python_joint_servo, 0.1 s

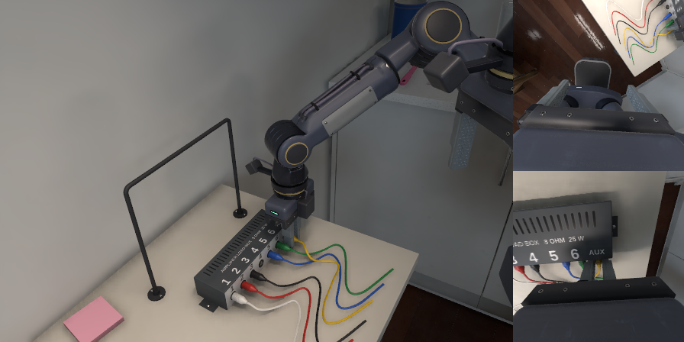R joints 32 41 27 82 -42 63 54, 523 -360 22, 0 0 -100, -71 -71 1, 12. L joints -53 30 -6 66 -11 99 47, 375 -50 336, 0 0 -100, 0 -100 0, 110. Torso joints 487. Camera 672 264 618, -12 -82 -55, -98 19 -7
right.servo_j([0.561, 0.712, 0.465, 1.429, -0.739, 1.105, 0.942])
right.gripper.move(0.012)
left.servo_j([-0.920, 0.523, -0.102, 1.144, -0.187, 1.735, 0.818])
left.gripper.move(0.110)
torso.move(0.487)

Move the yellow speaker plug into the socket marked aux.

right.servo_j([0.561, 0.709, 0.465, 1.435, -0.739, 1.102, 0.944])
right.gripper.move(0.022)
left.servo_j([-0.921, 0.519, -0.102, 1.148, -0.187, 1.734, 0.820])
